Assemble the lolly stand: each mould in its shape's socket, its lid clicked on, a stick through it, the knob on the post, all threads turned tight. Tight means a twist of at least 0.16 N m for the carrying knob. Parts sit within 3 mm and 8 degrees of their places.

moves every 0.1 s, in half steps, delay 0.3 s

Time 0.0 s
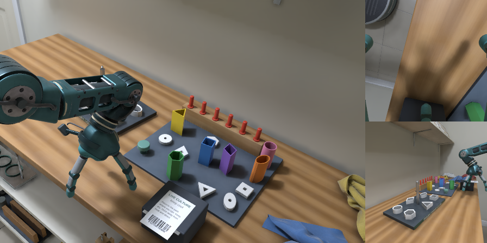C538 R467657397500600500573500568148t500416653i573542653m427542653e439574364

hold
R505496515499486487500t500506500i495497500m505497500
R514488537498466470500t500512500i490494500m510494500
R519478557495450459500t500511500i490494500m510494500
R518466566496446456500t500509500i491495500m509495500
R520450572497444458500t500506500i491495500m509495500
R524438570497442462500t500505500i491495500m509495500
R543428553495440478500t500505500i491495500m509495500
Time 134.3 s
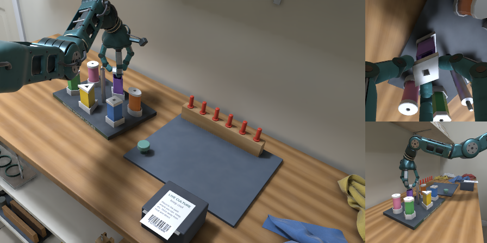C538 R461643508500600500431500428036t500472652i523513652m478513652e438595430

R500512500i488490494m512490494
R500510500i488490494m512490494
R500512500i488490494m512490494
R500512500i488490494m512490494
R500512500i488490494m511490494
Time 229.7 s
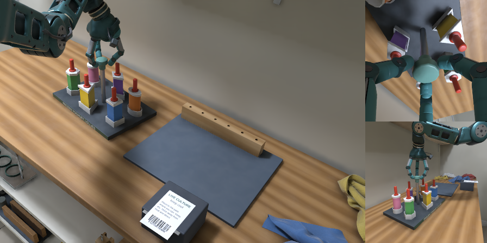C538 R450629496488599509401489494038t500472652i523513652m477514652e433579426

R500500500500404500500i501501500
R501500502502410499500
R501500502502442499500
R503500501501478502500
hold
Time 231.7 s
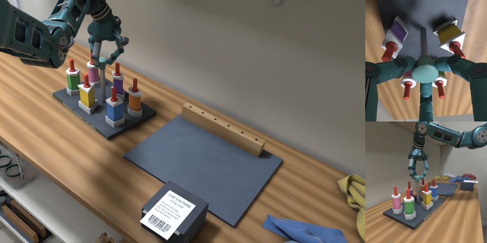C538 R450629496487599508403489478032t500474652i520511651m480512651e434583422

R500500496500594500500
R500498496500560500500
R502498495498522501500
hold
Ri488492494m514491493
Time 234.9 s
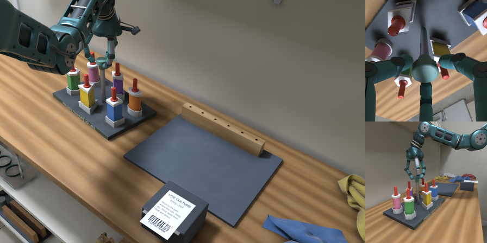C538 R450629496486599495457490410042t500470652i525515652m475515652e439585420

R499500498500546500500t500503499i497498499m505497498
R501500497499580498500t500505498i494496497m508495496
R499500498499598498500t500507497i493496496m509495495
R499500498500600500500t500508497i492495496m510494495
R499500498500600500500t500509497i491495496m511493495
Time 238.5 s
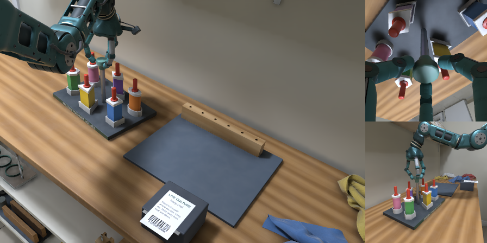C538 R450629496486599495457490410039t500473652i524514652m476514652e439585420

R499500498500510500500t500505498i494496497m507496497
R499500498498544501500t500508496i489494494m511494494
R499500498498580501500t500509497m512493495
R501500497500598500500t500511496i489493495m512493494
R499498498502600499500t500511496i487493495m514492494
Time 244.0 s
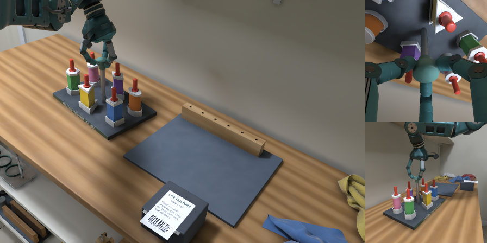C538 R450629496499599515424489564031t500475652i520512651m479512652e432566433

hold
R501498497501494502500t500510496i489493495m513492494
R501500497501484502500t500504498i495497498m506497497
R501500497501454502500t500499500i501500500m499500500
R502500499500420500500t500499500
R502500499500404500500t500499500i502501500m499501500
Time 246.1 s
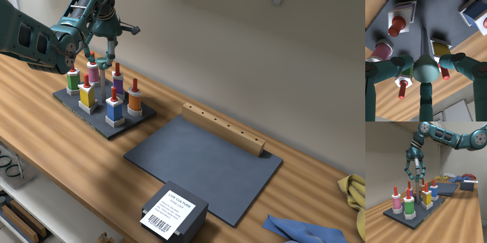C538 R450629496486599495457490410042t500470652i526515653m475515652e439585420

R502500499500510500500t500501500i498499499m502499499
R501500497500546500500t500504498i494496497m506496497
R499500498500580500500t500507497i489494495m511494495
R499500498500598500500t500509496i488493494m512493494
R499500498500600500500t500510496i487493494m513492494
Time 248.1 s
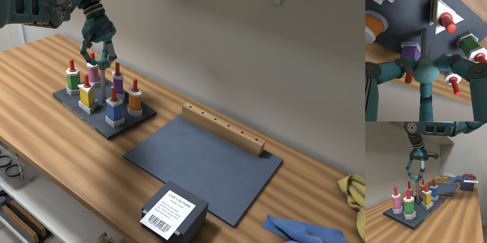C538 R450629496500599514423491563032t500475652i521512652m479512652e432565433

R503500501503402501500
R501500502502402499500i501501499m499501499
R501500502502402499500
R501500502500402500500
R503500501500402500500i501501500m499501500
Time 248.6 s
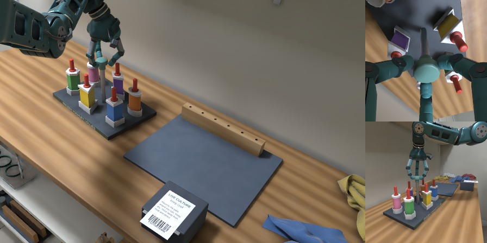C538 R450629496488599510401489494038t500472652i523513652m476514652e433579425

R503500501500404500500t500499500i502501501m499501501
R503500501502410499500
R501500502503442501500
R500500500
R499500498500496500500
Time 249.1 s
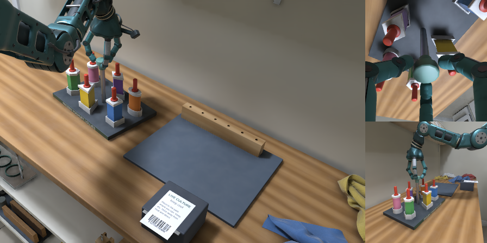C538 R450629496485599497442489419041t500471652i524514652m475514652e437585421

R499500498500500500500
R500500500500500500500t500502500i498499500m502499500
R500500500500494500500t500504500i496498500m504498500
R500500500500490500500t500504500m504498500
R500500500500496500500t500504500i496498500m504498500
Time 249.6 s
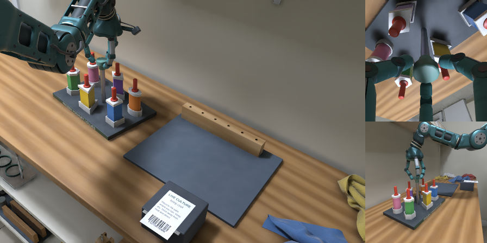C538 R450629496486599495458489410042t500471652i525514652m475515652e439585420

R499500498500510500500t500502499i497498499m503498499
R499500498500546500500t500507497i491495496m510494496
R498500496500580500500t500512495i485491492m515491492
R498500496500598500500t500512495i485491492m516491492
R499500498500600500500i486492493
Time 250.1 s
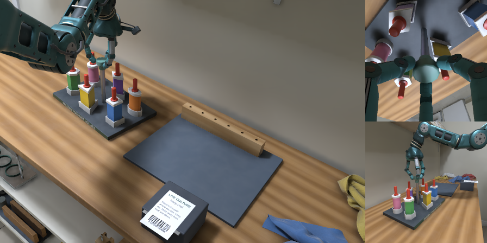C538 R450629496486599496455489411034t500474652i522513652m478513653e439585420

R499498498498602501500m514492493
R499498498498602501500
R499498498499600498500
R497498499499600498500
R497498499500600500500
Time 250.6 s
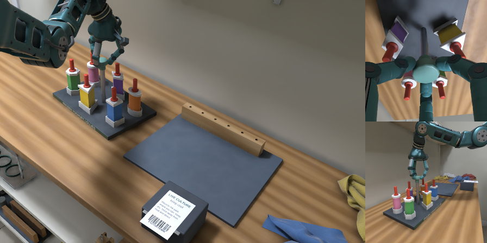C538 R450629496487599508403489479032t500475652i520512651m479512652e434583422

R499498498500594500500
R499498498500560500500
hold
hold
hold
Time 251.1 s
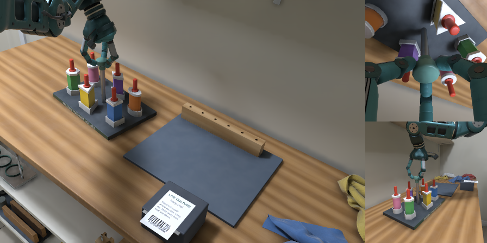C538 R450629496499599515421490561032t500475652i521512651m479512652e432569431

R502498499500498500500t500506498i493496497m507495497
R502498499500488500500t500499500i499500500m501500500
R502498499501454502500i501500500m499500500
R502500499501422502500t500498500i501501500m499501500
R502500499500406500500t500498500i502501500m498501500
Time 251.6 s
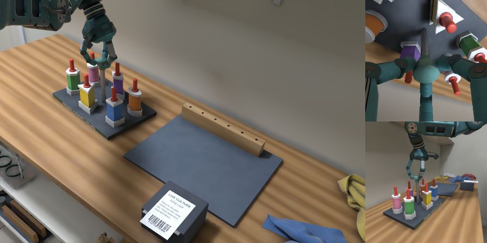C538 R450629496499599515423490563032t500475652i521512652m479512652e432566433

R503500501499402498500
R503502501499402498500
R501502502500402500500t500501500
R501500502501402502500t500499500i501501500m498501500
R503498501501402502500i502501500
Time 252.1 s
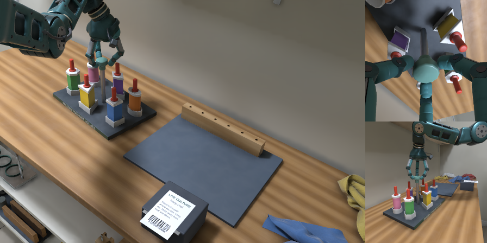C538 R450629496489599510401489494038t500472652i523513652m476514652e433579425

R502500499502402499500
R501500502502410499500
R501500502502442499500
hold
hold
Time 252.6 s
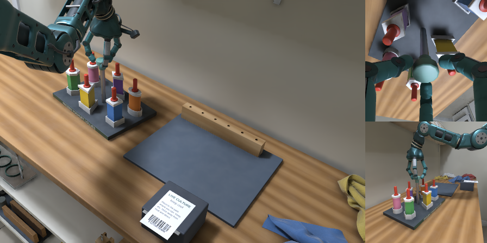C538 R450629496485599497443489419041t500471652i525514652m475515652e437585420

hold
hold
R499500498500494500500t500502500i499499500m502499500
R500500500500488500500t500504500i497498500m504498500
R500500500500494500500
R500500500500510500500t500504500i497498500m504498500
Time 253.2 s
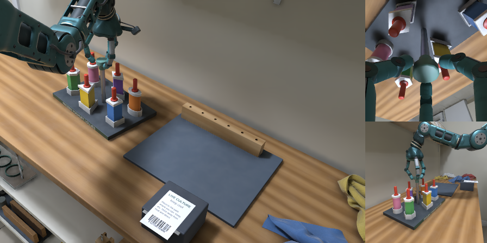C538 R450629496486599495457490410042t500471652i525515652m475515652e439585420

R499500498498546501500t500499500i497498500m503498500
R500502496498580501500t500503499i496498499m505497498
R500500496500598500500t500507498i492496497m509495496
R499500498500602500500t500512495i489493494m513492493
R499500498499600498500t500513495i488493494m515491493
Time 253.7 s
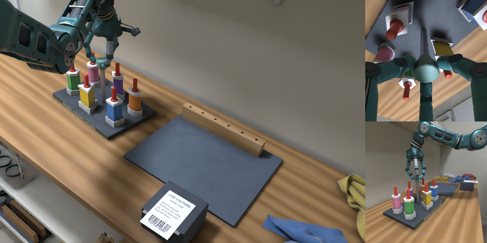C538 R450629496485599497443489419035t500473652i522513652m478513653e438585420

R499500498499600498500t500513495i488493494m515491492
R499500498500600500500
R499498498500602500500i488493494m515491492
R499498498498602501500m515491493
R499500498498594501500
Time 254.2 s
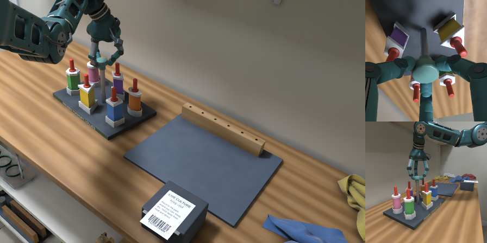C538 R450629496489599510401489497032t500475652i520512651m479512652e433582424

R501498497500558500500
R501498497500522500500
Ri488492494m515490492
Ri488492494m515490492
R501498497500500500500i488492494m514490492
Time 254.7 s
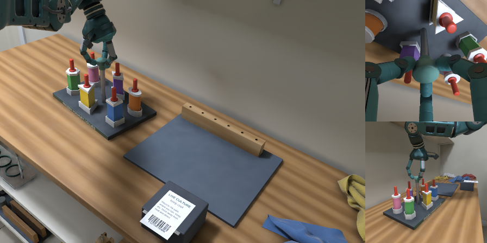C538 R450629496499599515423490563031t500475652i520512651m479512652e432566433

Ri488492494m514490492
Ri488492494m514490492
Ri489492495m514490493
Rt500510496i490493495m512491494
R501498497501496502500t500504498i496497498m505496498
R503498497501488502500t500499500i501500500m499500500
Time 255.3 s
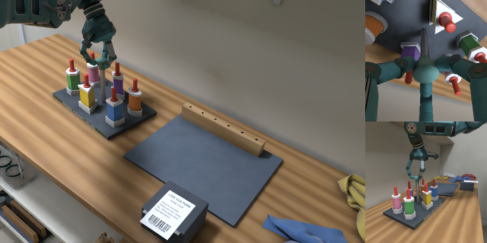C538 R450629496499599514424490565031t500475652i520512651m479512652e432565433

R504500498501460502500t500499500
R502500499501426502500t500498500i501501500m499501500
R502500499502406499500t500498500i502501500m499501500
R503500501502400499500t500498500
R503502501502400499500t500499500m499500499
R501500502501402502500
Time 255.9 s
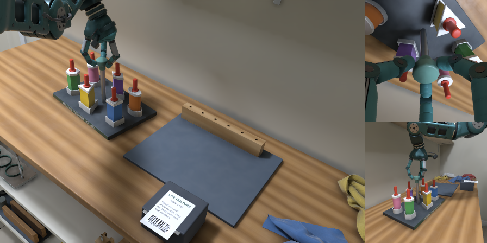C538 R450629496494599513409489541036t500473652i522512652m477513652e432572430

R501500502500402500500i501501500m499501500
R503500503502402499500
R503502501503404501500t500499501i502501501m499501501
R501500502501406502500t500499500
R501498502500434500500t500499500
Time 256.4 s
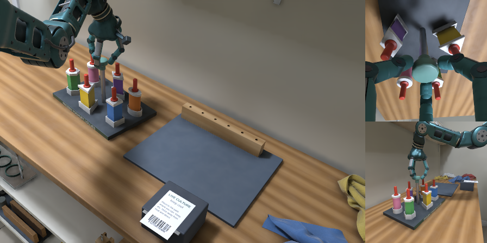C538 R450629496485599504412489454039t500471652i523514652m476514652e435584422

R501498502502472499500
hold
hold
R501500497500496500500t500501500i498499500m502499500
R501500497500490500500t500504500i496497500m505497500
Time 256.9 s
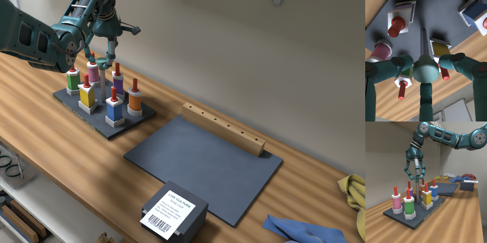C538 R450629496486599495458489410042t500470652i525515653m475515653e439585420

R502500499500496500500
R500500500500510500500t500504500i496498500m504498500
R499502498498546501500t500502499i496498498m504497498
R498502496498580501500t500507497i490494495m511494494
R498500496500598500500t500513495i484491492m517490491
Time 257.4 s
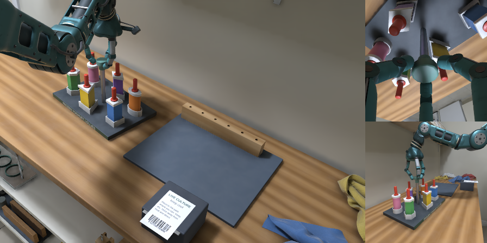C538 R450629496486599494461489408036t500473652i522513653m478513653e439585420

R499500498500600500500t500516493i481489490m520488489
R499500498500600500500t500518493i480488489m522487488
R499500498499600498500t500518492i479488488m523486487
R499498498499602498500
R499498498498602501500
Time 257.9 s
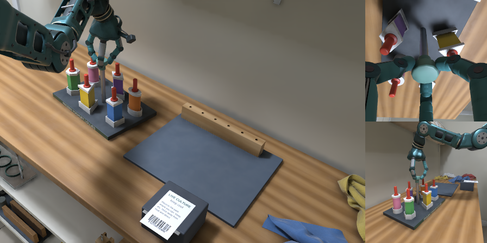C538 R450629496485599504413489453032t500474652i520511651m479512652e435585421

R499500498498600501500
R501498497500594500500
R501498497500560500500
hold
hold
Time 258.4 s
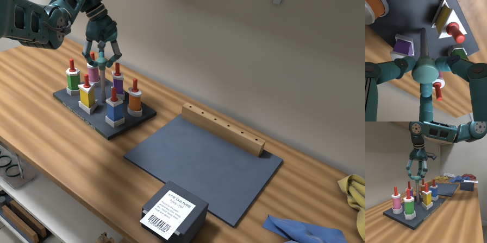C538 R450629496494599514410489541031t500475652i519511651m479512652e432573429

hold
R501498497500500500500
hold
hold
hold
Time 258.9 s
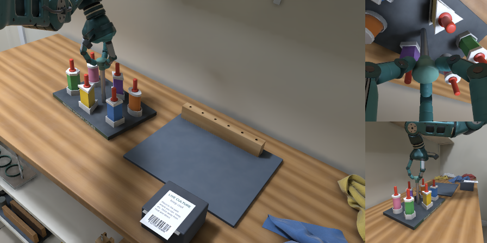C538 R450629496499599515424489564031t500475651i519511651m479512652e432566433

R503498497501494502500t500511496i487493494m515491493
R503498497501484502500t500502499i498499499m503498499
R504498498501454502500t500499500i501500500m499500500
R504500498500422500500t500498500i501501500m499501500
R504500500502404499500t500498500i501501500m499501500
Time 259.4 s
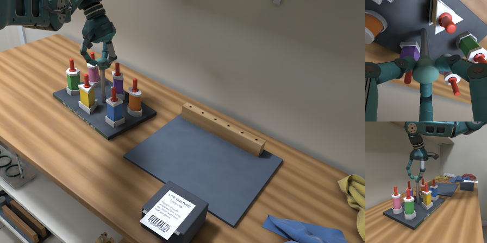C538 R450629496498599515422489562031t500475652i520511652m479512652e432566433

R503500501502402499500t500498500
R503500501502402499500t500499500
R501500502500402500500t500501500m500500499
R501500502500402500500
R503500501503404501500i501501500
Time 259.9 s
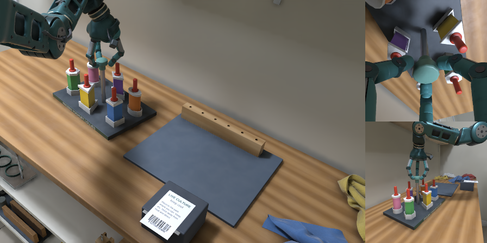C538 R450629496489599510401489494037t500472652i522513652m476514653e433579425

R503500501503404501500i502501500m499501500
R501500502502410499500
R499500503500442500500
R501500502500478500500
hold
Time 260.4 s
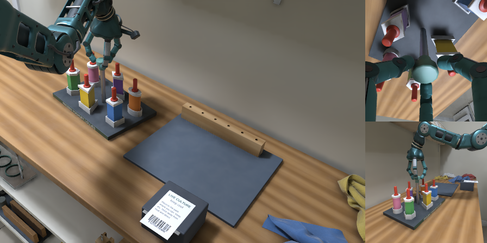C538 R450629496485599498442489419038t500473652i523513652m476514652e437585420

Rt500499500
R499500498501500502500t500501501i499499501m501499501
R499500498501494502500t500504501i497498501m503498501
R500500500500490500500
R500500500500496500500t500502499i498499499m502499499
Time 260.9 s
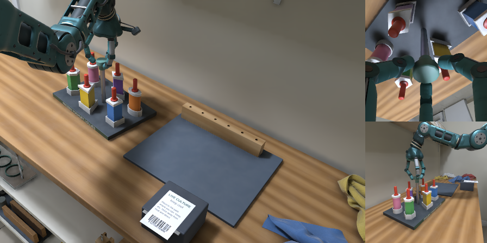C538 R450629496486599495457489410039t500472652i524514652m476514652e439585420

R499500498500510500500t500507496i491495495m509495495
R498500496500546500500t500513494i483490491m517490491
R498500496498580501500t500518492i479488488m521488488
R498500496498598501500t500518492i479488488m522488488
R498498496499602498500t500518492
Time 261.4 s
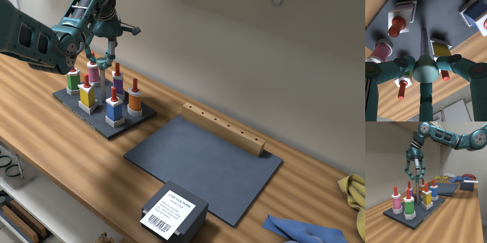C538 R450629496485599496455489411033t500474652i521512652m478512652e439585420

R498498496499600498500
R499498498500600500500
R499498498498602501500
R499498498498602501500
R499498498500600500500
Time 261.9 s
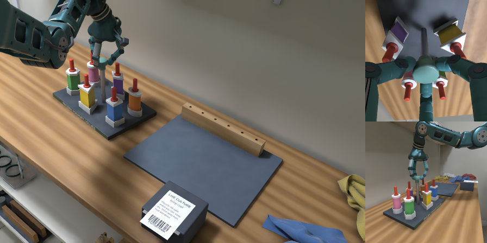C538 R450629496487599509403489479031t500475652i520511651m479512651e434584422

R499498498499594498500
R499498498497560499500
R501498497498522501500
R501498497501504502500
Rt500516493i482489490m519488490
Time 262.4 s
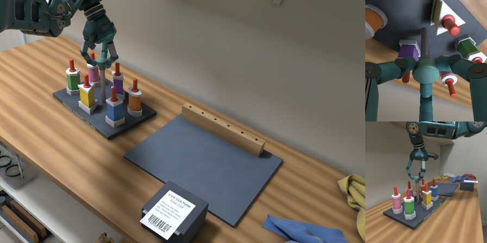C538 R450629496499599515421490561031t500476652i520511651m479512651e432569431

Rt500518492i480488489m521487488
R501498497500498500500t500513494i484490492m517490491
R501498497500494500500t500505499i494497498m506496498
R502498499500486500500t500499500i501500500m499500500
R502498499500454500500t500499500
R502500499501422502500t500498500i501501500m499501500
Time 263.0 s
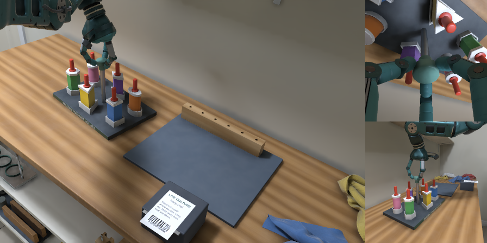C538 R450629496499599515424489564031t500476652i520512651m479512651e432566433

R502500499502406499500i501501500m499501500
R503500501502402499500
R503500501502400499500m499500499
R503500501500402500500
R500500500500402500500t500499500i501501500m499500500
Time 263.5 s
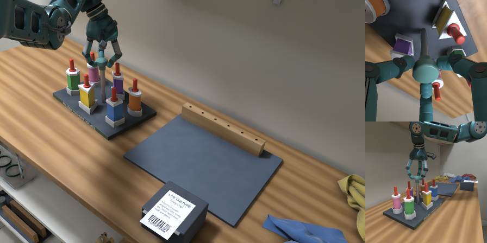C538 R450629496492599513403489521036t500473652i522513652m477513652e432577427

R501500502500402500500i502501500
R501500502502402499500
R501500502503410501500
R503500501503442501500t500499500m499500500
R502500499500478500500
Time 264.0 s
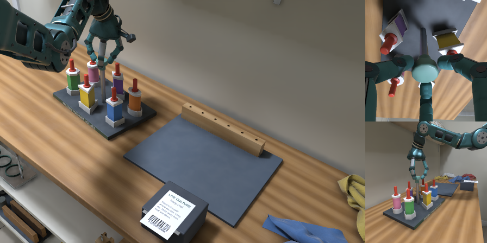C538 R450629496485599501423489437039t500472652i523514652m476514652e436585421

Ri501501500
hold
R500500500
hold
R501500502500498500500t500504500i497498500m503498500
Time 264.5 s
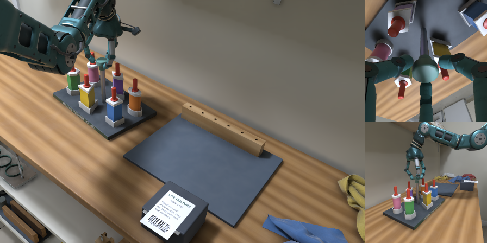C538 R450629496486599495458489410041t500471652i525514652m475514652e439585420

R501500502500492500500
R501500502500492500500t500504500
R500500500500500500500t500499500i497498500m503498500
R499500498500526500500t500503499i497498499
R501500497500564500500t500508497i492495496m509495496
R501500497500590500500t500513495i487492493m514492493
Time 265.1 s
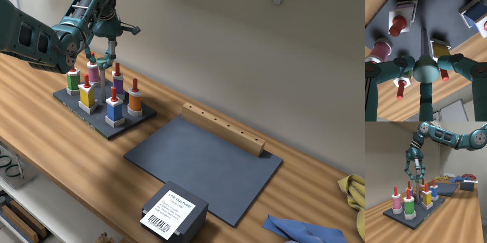C538 R450629497486599495461489409036t500474652i523513652m477513652e439585420

R499500498500600500500t500515494i484491492m517490491
R499498498500602500500t500516493i482490491m519489490
R499498498500602500500t500517493i480489490m521488489
R499498498499602498500t500518492i479488489m522487488
R499498498500602500500
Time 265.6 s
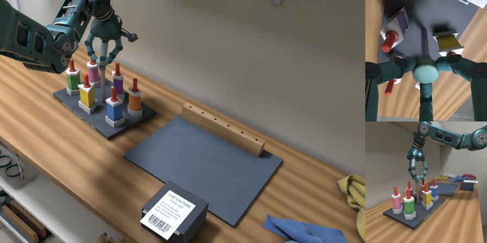C538 R450629496485599503417489445032t500475652i521512651m479512651e435585421

R498500501500602500500m523487487
R498500501498602501500
R500500500498582501500
R500500500500544500500
hold
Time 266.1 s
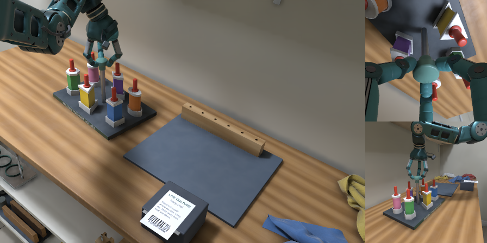C538 R450629496494599515406489532031t500476652i520511651m479512652e432576428

hold
Rt500513495i484491493m518490491
Rt500504498i494497498m506496497
Rt500499500i501500500m499500500
Rt500499500
